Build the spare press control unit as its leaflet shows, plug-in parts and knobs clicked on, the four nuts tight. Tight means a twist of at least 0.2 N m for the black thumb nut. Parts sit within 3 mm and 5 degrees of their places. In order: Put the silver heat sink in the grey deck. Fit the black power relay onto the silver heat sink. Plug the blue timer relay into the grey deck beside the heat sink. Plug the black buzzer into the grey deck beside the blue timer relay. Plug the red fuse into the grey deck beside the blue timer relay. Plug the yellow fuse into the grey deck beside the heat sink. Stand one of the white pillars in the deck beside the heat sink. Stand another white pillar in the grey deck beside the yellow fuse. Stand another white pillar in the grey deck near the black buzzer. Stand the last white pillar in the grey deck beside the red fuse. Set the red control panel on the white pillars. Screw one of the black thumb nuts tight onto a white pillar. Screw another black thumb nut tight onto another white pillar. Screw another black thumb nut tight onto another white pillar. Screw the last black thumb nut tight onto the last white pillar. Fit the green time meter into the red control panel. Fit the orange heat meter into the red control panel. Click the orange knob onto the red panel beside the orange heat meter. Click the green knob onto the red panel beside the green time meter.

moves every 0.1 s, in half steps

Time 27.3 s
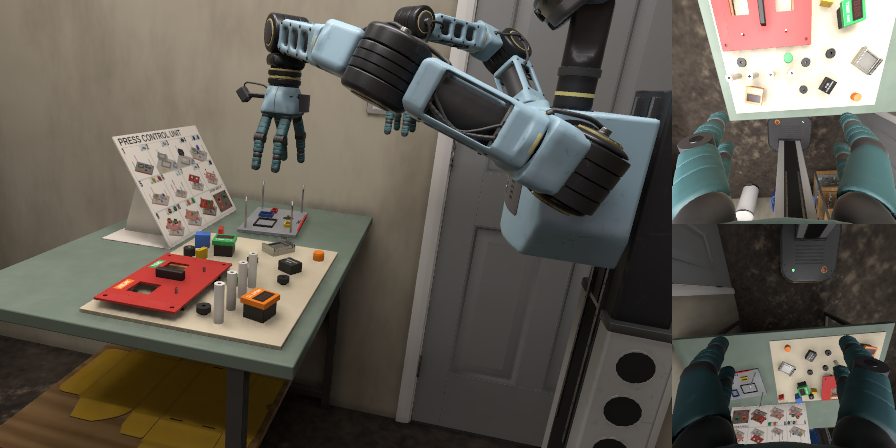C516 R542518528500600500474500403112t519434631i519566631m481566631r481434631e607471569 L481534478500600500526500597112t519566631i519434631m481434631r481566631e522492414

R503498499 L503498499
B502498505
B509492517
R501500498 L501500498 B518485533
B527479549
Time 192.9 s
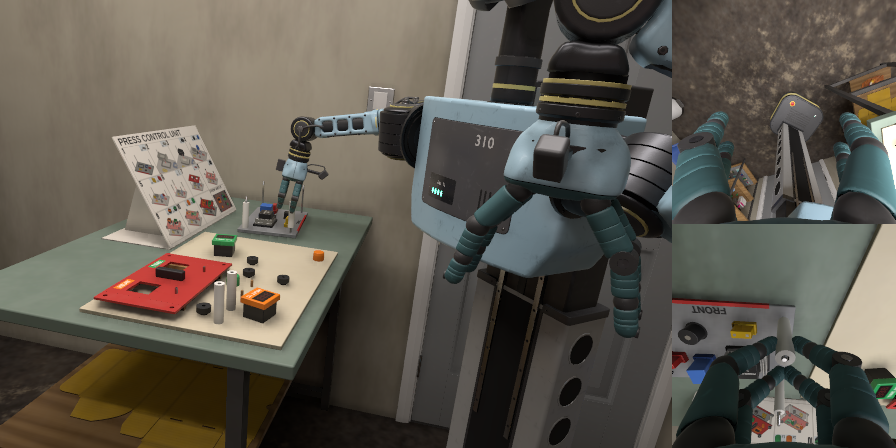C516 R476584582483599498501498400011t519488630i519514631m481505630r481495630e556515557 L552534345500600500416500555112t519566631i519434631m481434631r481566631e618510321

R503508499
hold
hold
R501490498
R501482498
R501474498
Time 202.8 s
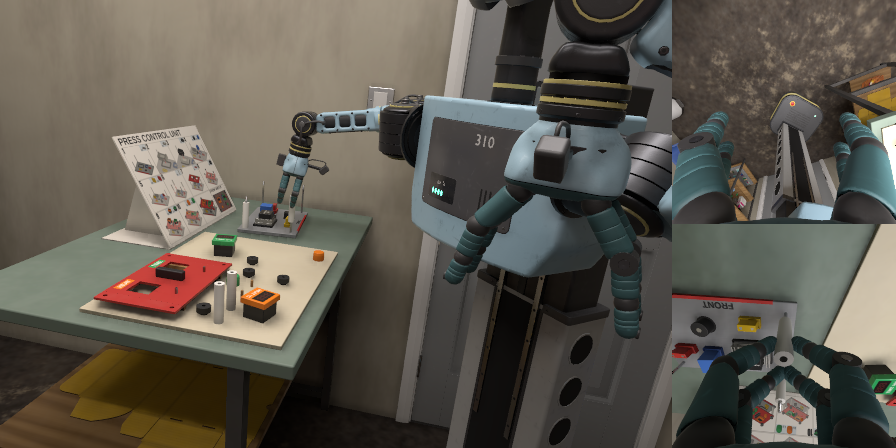C516 R476581582481598502501503400011t519487631i519514630m481505630r481495630e558514556 L552534345500600500416500555112t519566631i519434631m481434631r481566631e618510321

R501538498
R501520498
hold
hold
hold
R502490501
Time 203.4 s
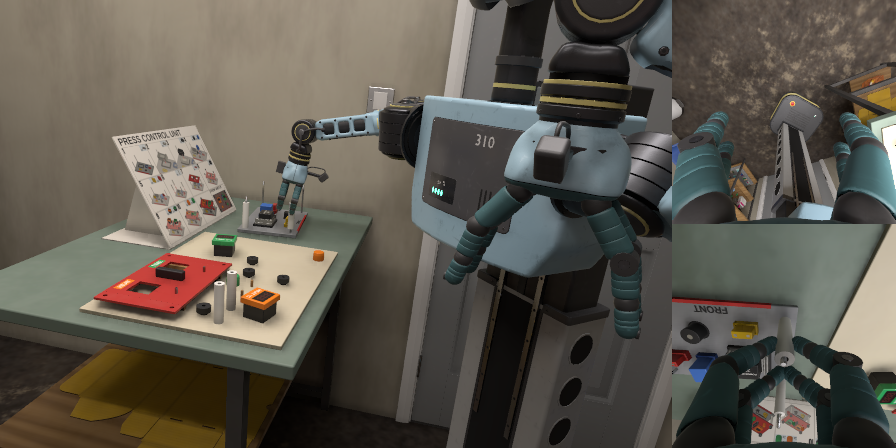C516 R476585582481598503501503400011t519488630i519514630m481505630r481495630e557515556 L552534345500600500416500555112t519566631i519434631m481434631r481566631e618510321

R502482501
R501474498
R501472498
R501472498
R502472501
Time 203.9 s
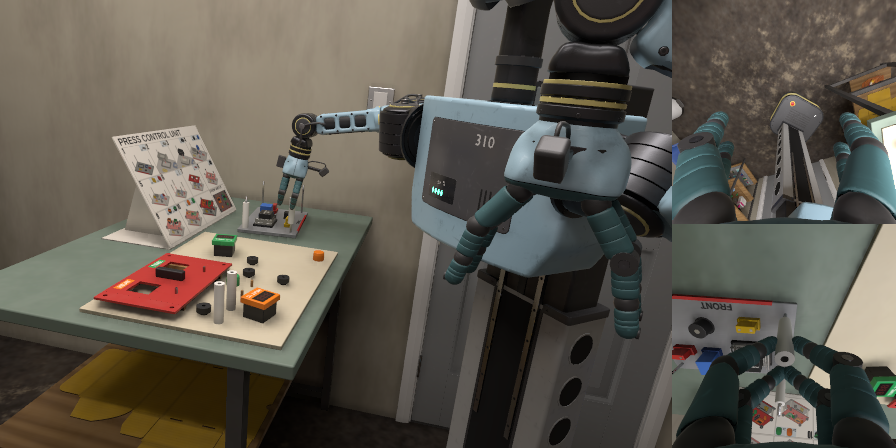C516 R476580582481598503501503400011t519488630i519514630m481505630r481495630e557513556 L552534345500600500416500555112t519566631i519434631m481434631r481566631e618510321

R502472501
R502472501e507500498
R501472498
R500474500
R500474500
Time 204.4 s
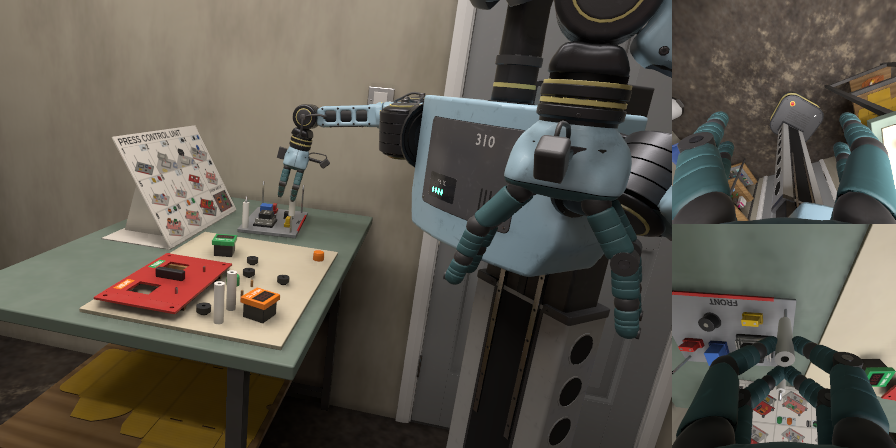C516 R476575582481598503501503400011t519488630i519514630m481505630r481495630e558512556 L552534345500600500416500555112t519566631i519434631m481434631r481566631e618509321

R500474500
R501472498
R501472498
R503472499
R502472501
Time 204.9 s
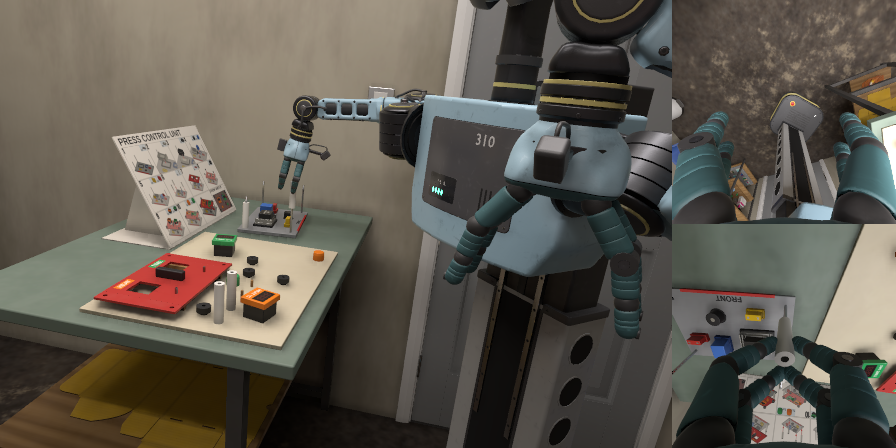C516 R476570582481598503501503400011t519488630i519514630m481505630r481495630e558510556 L552534345500600500416500555112t519566631i519434631m481434631r481566631e618510321

R502472501
R500472500
R501474498
R501472498
R500474500
